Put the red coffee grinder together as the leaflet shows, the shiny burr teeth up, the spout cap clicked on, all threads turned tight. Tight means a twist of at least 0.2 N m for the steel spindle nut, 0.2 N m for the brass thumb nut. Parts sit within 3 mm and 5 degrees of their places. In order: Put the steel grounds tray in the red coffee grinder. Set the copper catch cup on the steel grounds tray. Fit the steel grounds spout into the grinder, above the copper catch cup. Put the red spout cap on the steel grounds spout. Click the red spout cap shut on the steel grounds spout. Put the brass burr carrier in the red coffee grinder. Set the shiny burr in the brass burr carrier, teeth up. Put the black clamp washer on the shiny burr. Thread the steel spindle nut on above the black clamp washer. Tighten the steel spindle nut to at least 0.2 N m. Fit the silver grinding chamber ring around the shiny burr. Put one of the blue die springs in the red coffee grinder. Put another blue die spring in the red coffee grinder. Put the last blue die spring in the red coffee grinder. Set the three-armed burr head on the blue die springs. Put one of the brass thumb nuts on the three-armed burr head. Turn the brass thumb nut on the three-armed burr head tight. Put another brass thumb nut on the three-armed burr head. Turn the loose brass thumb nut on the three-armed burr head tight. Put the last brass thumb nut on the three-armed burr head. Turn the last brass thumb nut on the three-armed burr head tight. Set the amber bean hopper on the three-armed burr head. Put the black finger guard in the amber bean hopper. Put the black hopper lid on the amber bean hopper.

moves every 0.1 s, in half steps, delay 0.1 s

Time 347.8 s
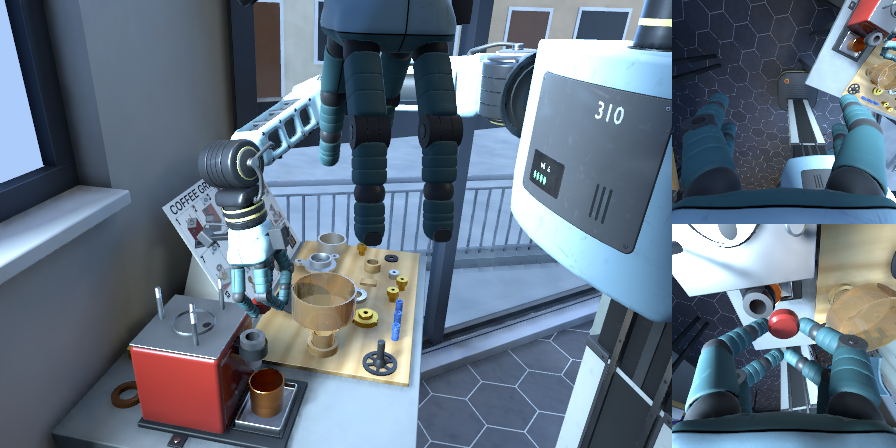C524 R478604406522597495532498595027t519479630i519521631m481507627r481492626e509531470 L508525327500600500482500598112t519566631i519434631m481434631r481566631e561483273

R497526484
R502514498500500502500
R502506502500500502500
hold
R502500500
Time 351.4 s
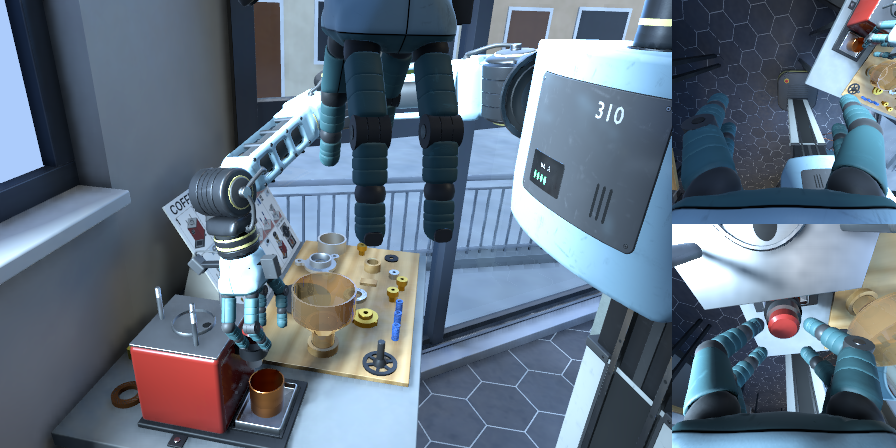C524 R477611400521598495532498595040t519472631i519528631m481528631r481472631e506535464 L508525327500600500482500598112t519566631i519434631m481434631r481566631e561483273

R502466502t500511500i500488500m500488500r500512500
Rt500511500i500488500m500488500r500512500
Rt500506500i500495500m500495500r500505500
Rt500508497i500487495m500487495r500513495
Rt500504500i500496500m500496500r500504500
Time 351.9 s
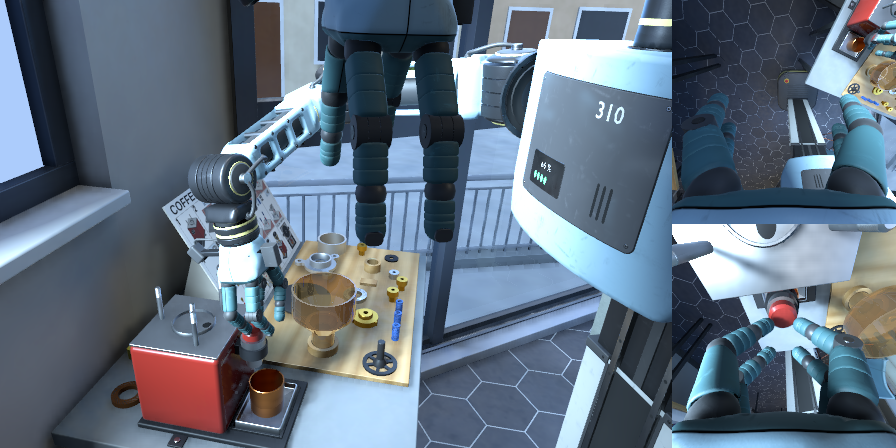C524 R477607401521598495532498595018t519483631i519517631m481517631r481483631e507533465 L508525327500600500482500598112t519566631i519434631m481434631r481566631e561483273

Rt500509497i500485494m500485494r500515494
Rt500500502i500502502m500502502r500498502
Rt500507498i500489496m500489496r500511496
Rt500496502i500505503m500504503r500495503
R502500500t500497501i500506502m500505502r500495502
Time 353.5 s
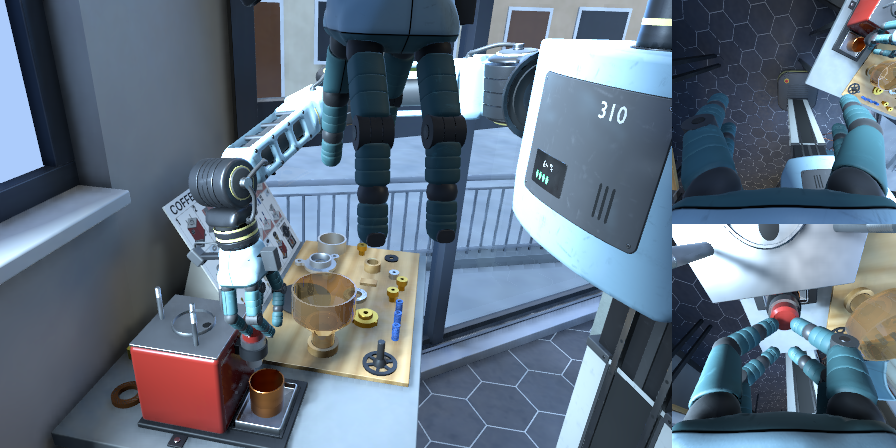C524 R477608400520598495532498595011t519487631i519514631m481513631r481487631e506534464 L509525327500600500482500598112t519566631i519434631m481434631r481566631e561483273

R521462547500496502500t500469499i500526499m500521500r500479500
R539468582501492504500t500487500i500514500
R552486610501490506500t500501500i500503500
R557496625501490506500
R558502629501488506500t500504500i500498500e588484595
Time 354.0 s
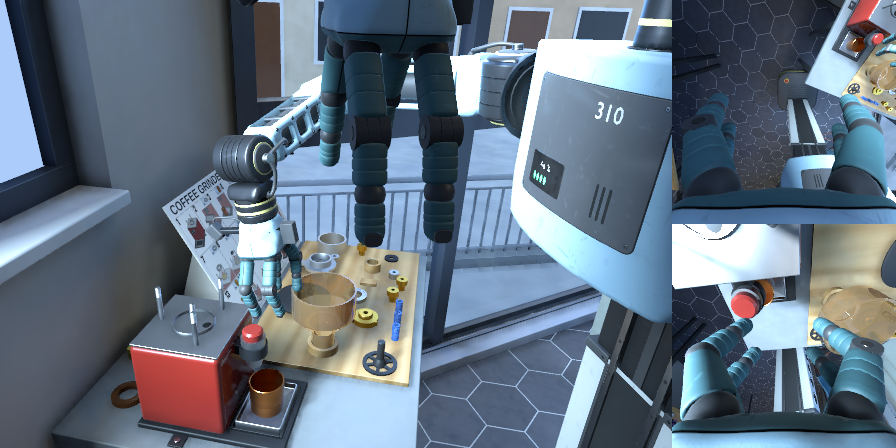C524 R482603414518598496528499596060t519461631i519538631m481535631r481465631e513531476 L508525327500600500482500598112t519566631i519434631m481434631r481566631e561483273

R556506630501488506500
R558506629503488506500
R558508629503488506500
R560508629503488506500
R560510629501488506500
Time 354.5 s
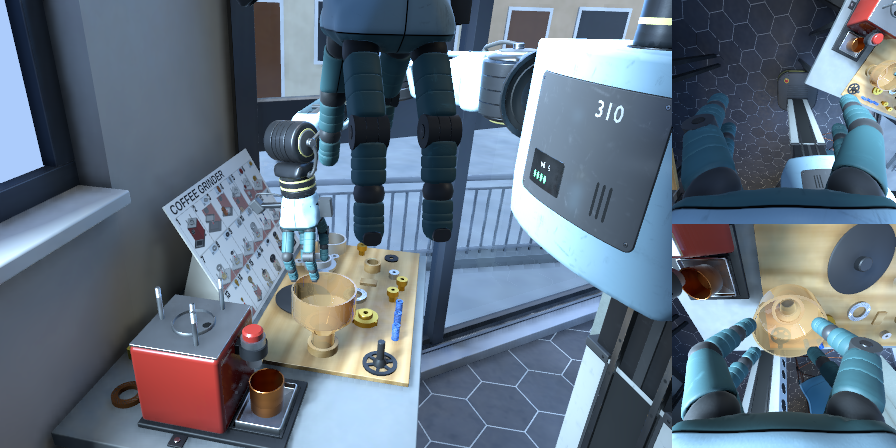C524 R492604439513599498520500598056t519464631i519536631m481536631r481464631e534528495 L508525327500600500482500598112t519566631i519434631m481434631r481566631e561483273

R562512626502490508500
R562516626502490508500
R565524622504488507500
R569534613504488507500e611490507
R573554590504488507500e592492502
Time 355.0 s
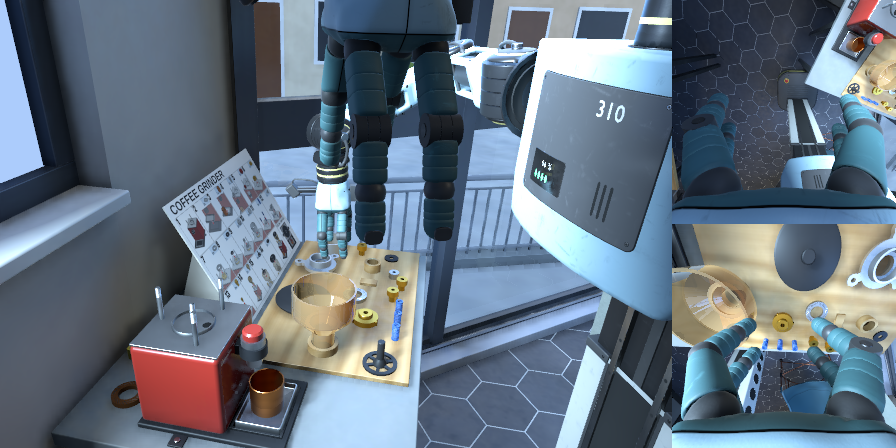C524 R505608469507600499511501599056t519464631i519536631m481536631r481464631e561526504 L508525327500600500482500598112t519566631i519434631m481434631r481566631e561483273

R572574557502488508500e565494497
R562590502501488506500e516500499 Le500500498
R546596454502490508500
R532596422501490506500
R527592417499492506500
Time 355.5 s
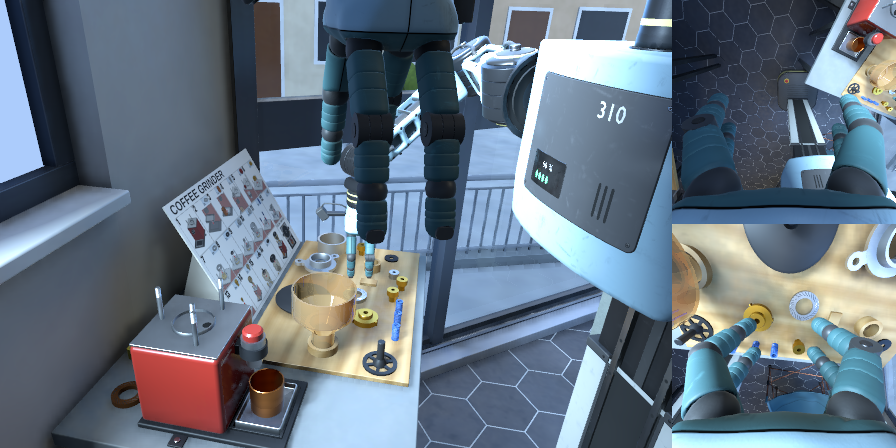C524 R518625474502600500503500600056t519464631i519536631m481536631r481464631e572526504 L508525327500600500482500598112t519566631i519434631m481434631r481566631e561484273

R520580435
R514564458
R510540478
hold
hold
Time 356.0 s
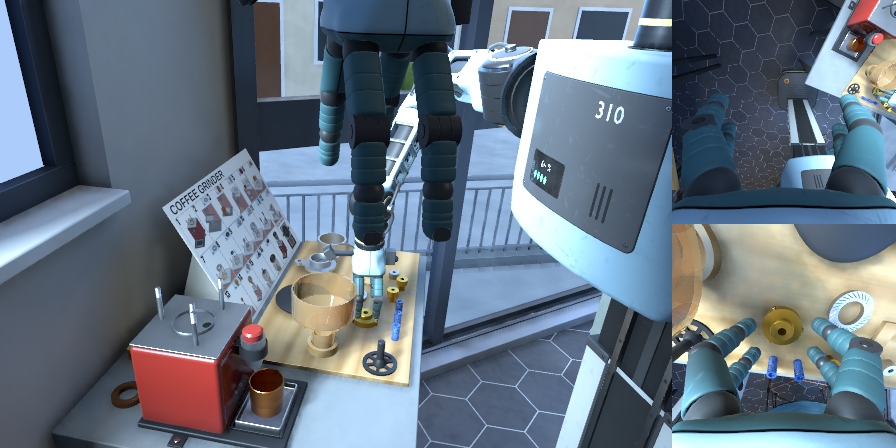C524 R521640463500600500500500600056t519464631i519536631m481536631r481464631e556530503 L508525327500600500482500598112t519566631i519434631m481434631r481566631e561484273

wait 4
R500498498
hold
hold
hold
R502514500
R502528500
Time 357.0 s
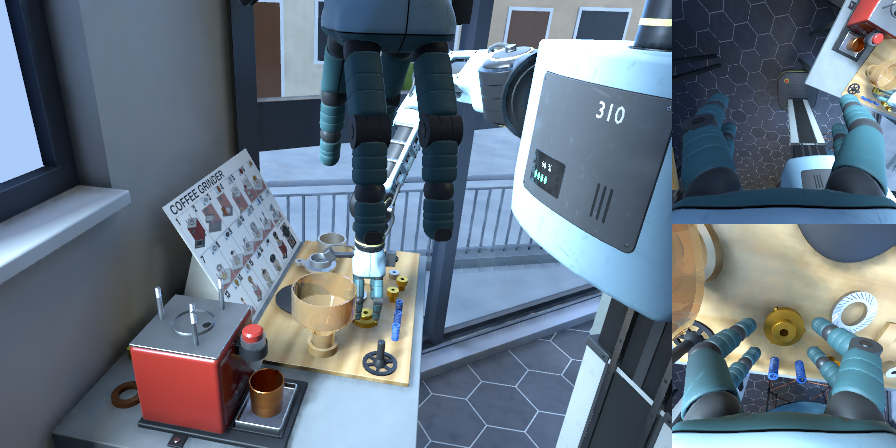C524 R521640463500600500500500600056t519464631i519536631m481536631r481464631e555530503 L508525327500600500482500598112t519566631i519434631m481434631r481566631e561484273

R502538500
R502536498
R502524498
hold
hold
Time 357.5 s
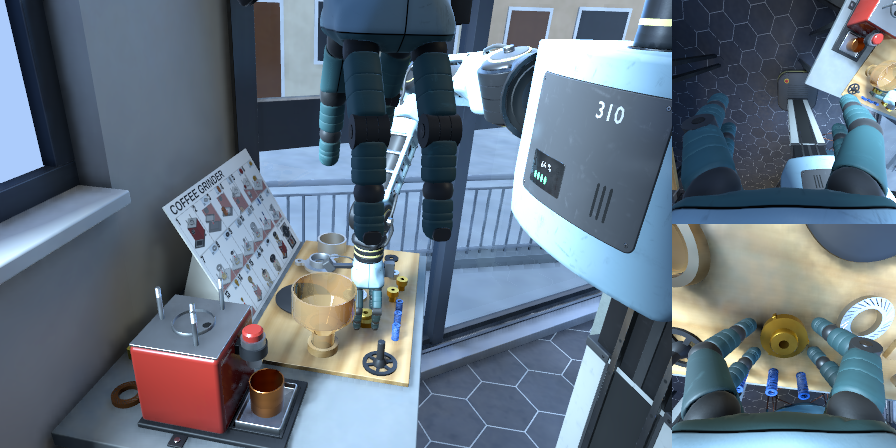C524 R520647463500600500500500600056t519464631i519536631m481536631r481464631e550533502 L508525327500600500482500598112t519566631i519434631m481434631r481566631e561484273

Rt500506500i500494500m500494500r500506500
Rt500512500i500488500m500488500r500512500
Rt500512500i500488500m500488500r500512500
Rt500502500i500496500m500496500r500503500
Rt500507497i500486496m500487496r500514496
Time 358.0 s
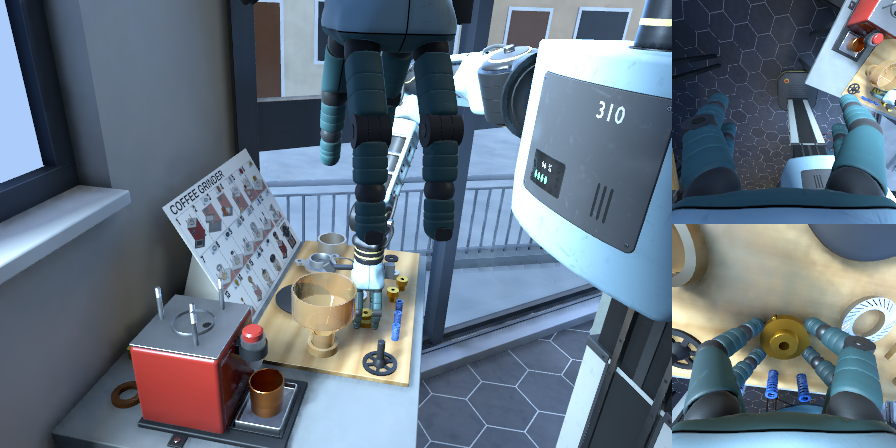C524 R520647463500600500500500600038t519474631i519528631m481527631r481472631e549533501 L508525327500600500482500598112t519566631i519434631m481434631r481566631e561484273

Rt500516494i500473490m500474490r500527490
Rt500522492i500465485m500466485r500536485
R502488500t500520493i500467485r500535485
R502476500
R502470498t499518493
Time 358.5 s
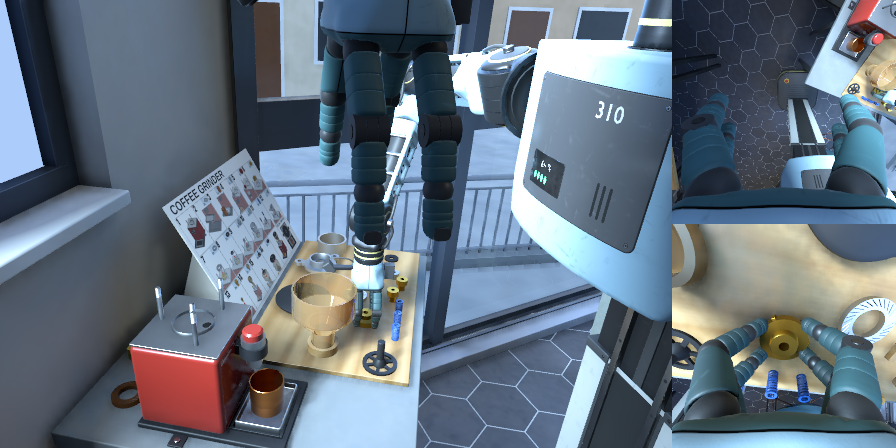C524 R520647463500600500500500600032t519477630i519525631m481524630r481474631e550533502 L508525327500600500482500598112t519566631i519434631m481434631r481566631e561484273

R504472497
R502480498
hold
R500494500
R502496500
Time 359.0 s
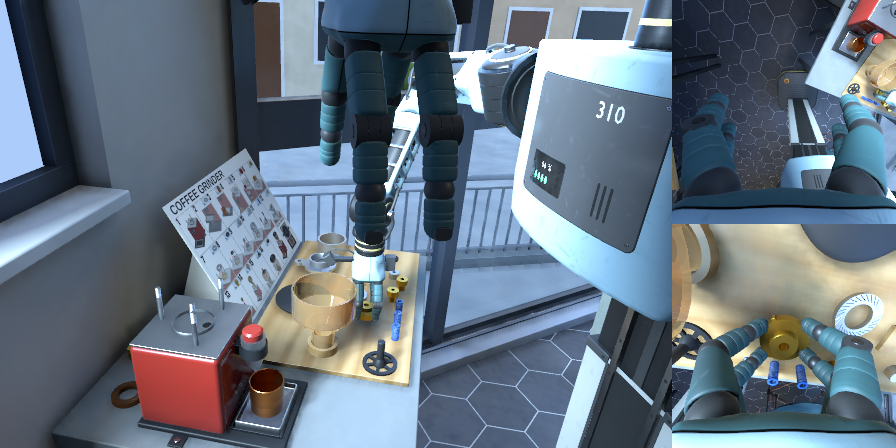C524 R520642463500600500500500600031t519477629i519525630m481524630r481474631e553531503 L508525327500600500482500598112t519566631i519434631m481434631r481566631e561484273

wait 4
R504498497
hold
hold
hold
R494474522500496500500
R485448548500492500500
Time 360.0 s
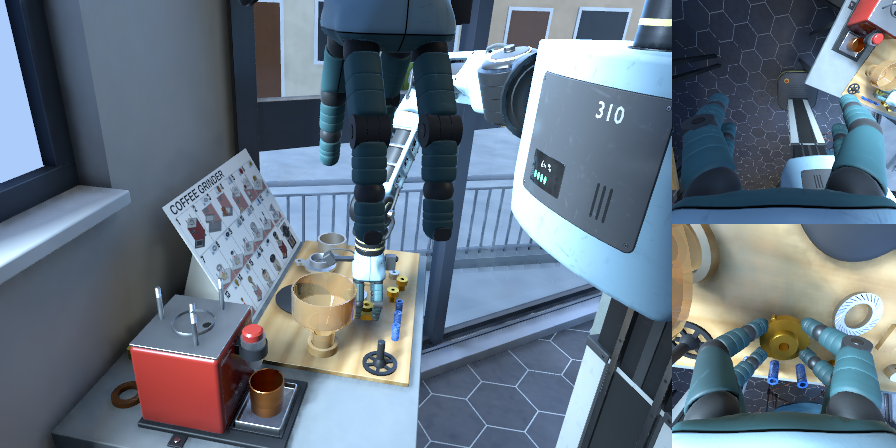C524 R521642463500600500500500600031t519477629i519525630m481524630r481474631e554531503 L508525327500600500482500598112t519566631i519434631m481434631r481566631e561484273

R474424572500488500500
R462412577500488500500
R444404546500488500500
R428400506502486500500
R417404463502486500500
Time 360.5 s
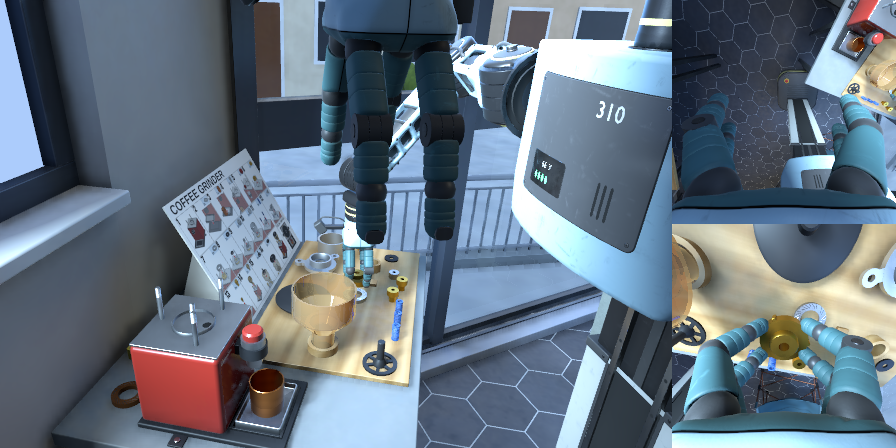C524 R514628475500600499493501600031t519477629i519525630m481524630r481474631e567526505 L508525327500600500482500598112t519566631i519434631m481434631r481566631e561484273

R412408438502486500500
R414414423500486500500
R418418416500486500500
R419420412500486500500
R421422408500486500500
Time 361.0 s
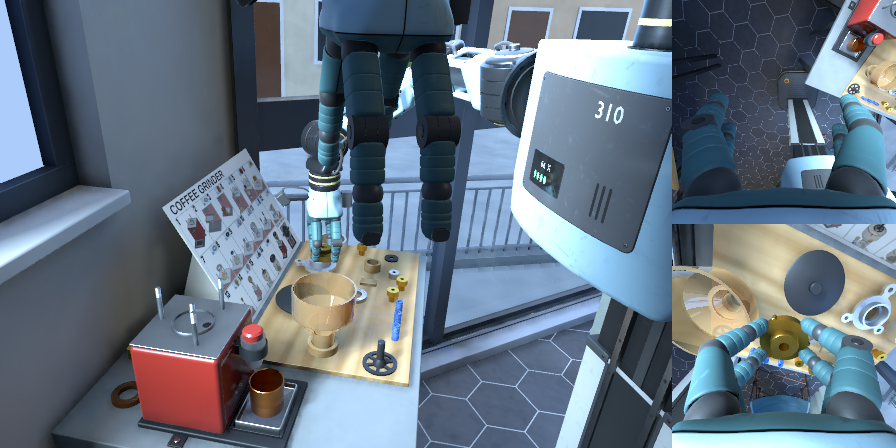C524 R496609463501600500483500599031t519477629i519525630m481524630r481474631e556527503 L508525327500600500482500598112t519566631i519434631m481434631r481566631e561484273

R420424406500486500500
R422428403500486500500
R421430401500488500500
R421432399500488500500
R421436397500488500500
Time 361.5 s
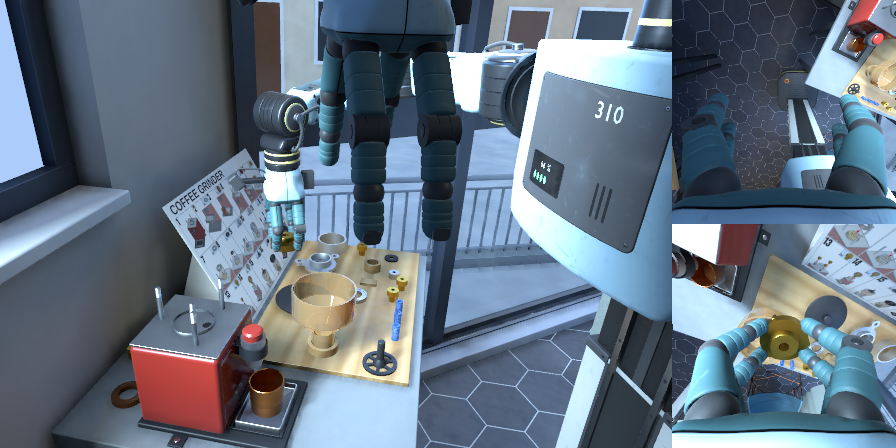C524 R479594444502600500473500596031t519477629i519525630m481524630r481474631e534528495 L508525327500600500482500598112t519566631i519434631m481434631r481566631e561484273

R421442397t500517494i500468486r500535484e400484416
R418450394500494502500e406484406
R416462394e414486397
R416490394e421496389
R421520401
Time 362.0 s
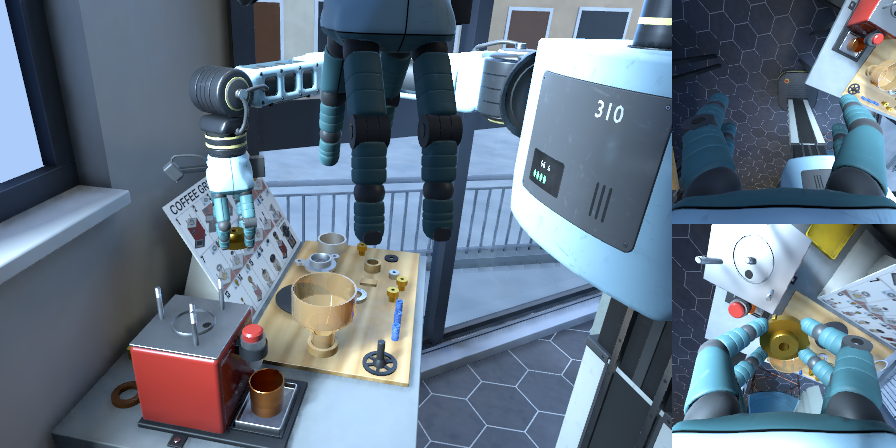C524 R463583424502600501468500595031t519478629i519525630m481524630r481474631e513525477 L508525327500600500482500598112t519566631i519434631m481434631r481566631e561483273

R440556422
R461582449
R481586475
R495572493
R500544502
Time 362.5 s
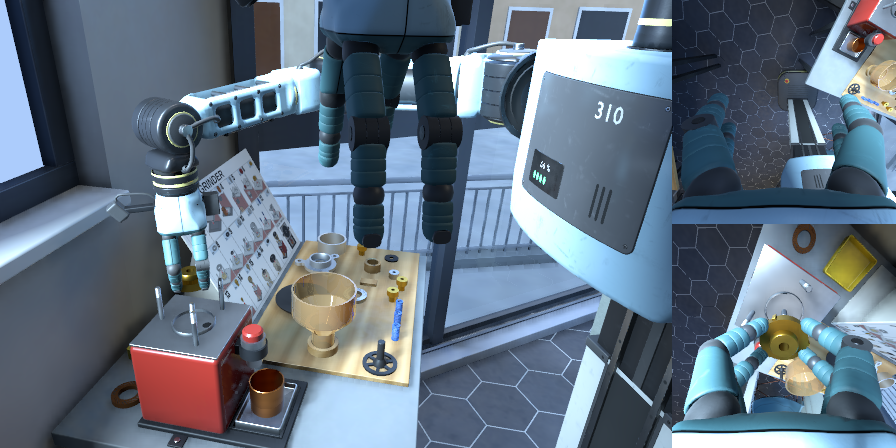C524 R449593406503600501467500594031t519478629i519525630m481524630r481474631e504530458 L508525326500600500482500598112t519566631i519434631m481434631r481566631e561484273

R503522504
hold
hold
hold
hold
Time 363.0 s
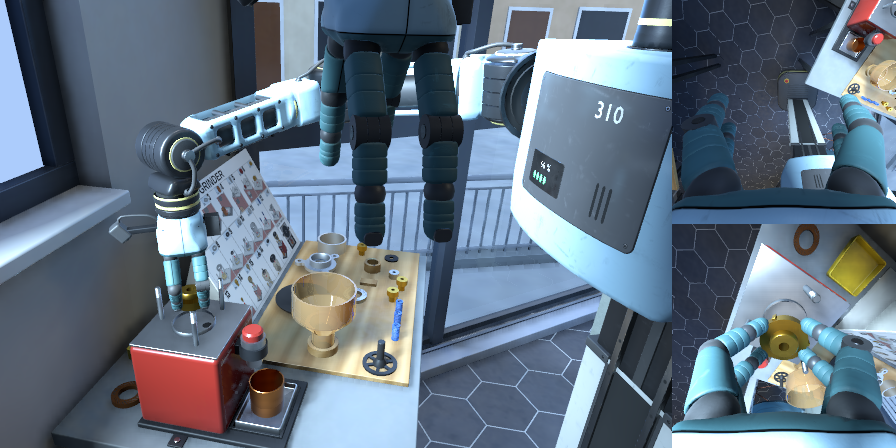C524 R449599406501600501467500594031t519478629i519525630m481524630r481474631e504532458 L508525327500600500482500598112t519566631i519434631m481434631r481566631e561484273

hold
R502496502
hold
R502496502
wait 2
R502498502
R503500504
R503504504
R502510502i501468486m501468485r501535483
R502514500
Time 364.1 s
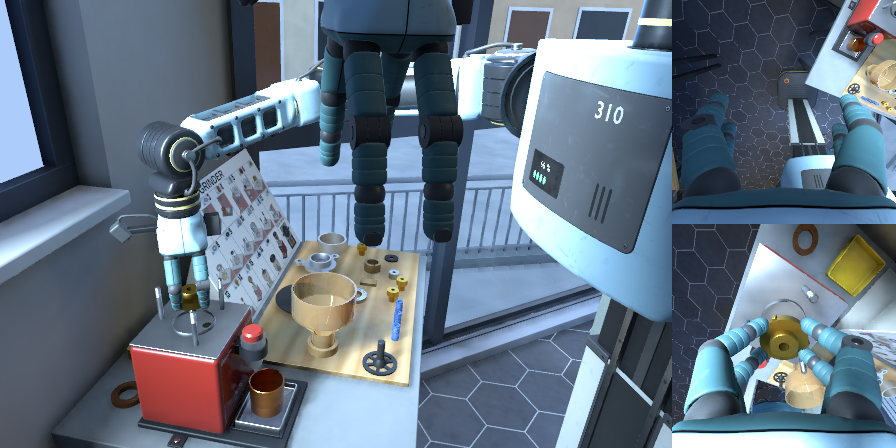C524 R449600406501600501467500594031t519478629i519525630m481524630r481474631e504532458 L508525327500600500482500598112t519566631i519434631m481434631r481566631e561484273

R502518500
R502520500t499517495i501468486m501468485r501535484
R504522501i501468486m501468485r501535484
Ri501468486m501468485r501535484
R504506499t499517494i501468486m501468485r501535484
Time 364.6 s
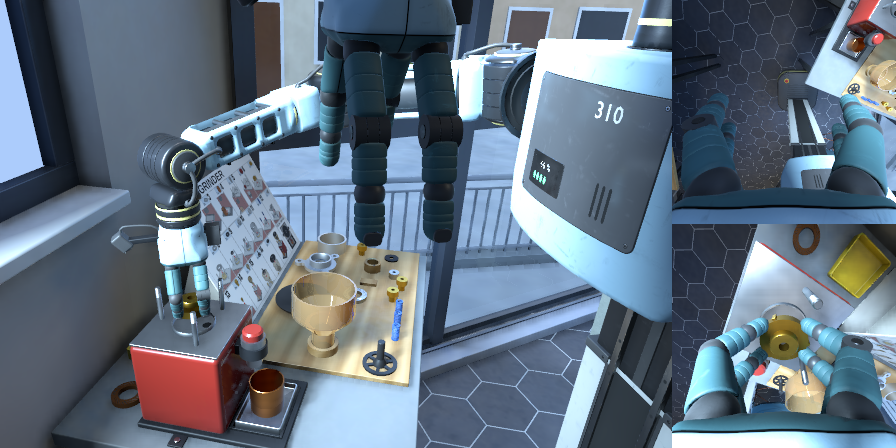C524 R449603406501600501467500595031t519478630i519525630m481524630r481474631e504534457 L508525327500600500482500598112t519566631i519434631m481434631r481566631e561484273

Ri501469486m501468485r501535484
Ri501468486m501468485r501535484
Ri501468486m501468485r501535484
Ri501469486m501468485r501535484
R502502502t499524490i501460478m501460477r501543475
R502512502t499525489i501458476m501458475r501545473
R502518502t499525489i501458476m501457474r501546472
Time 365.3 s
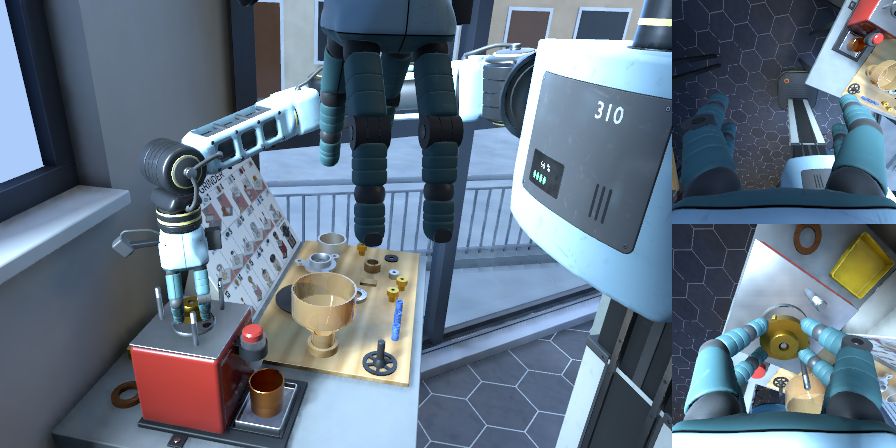C524 R449605406501600501467500594031t519478630i519524630m481524630r481474631e504535457 L508525327500600500482500598112t519566631i519434631m481434631r481566631e561484273

R502520502i501458476m501457474r501545472
R502516502t500513496i501477491m501476491r501526490
Rt500499500i500501500m500501500r500499500
Rt500498500i500502500m500502500r500498500
Rt500496500i500504500m500504500r500497500
